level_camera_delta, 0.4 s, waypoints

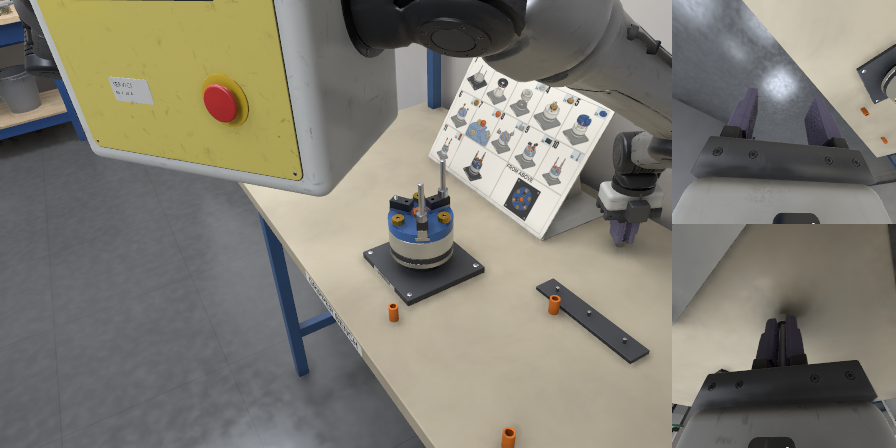R 470 668 831, 1 100 0, 100 -1 -7, 9. L -204 469 975, 0 100 0, 88 0 -47, 60. Base. Camera 698, -7 58 82, 99 11 0

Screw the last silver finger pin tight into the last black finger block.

R482419501499496500491 B500500500
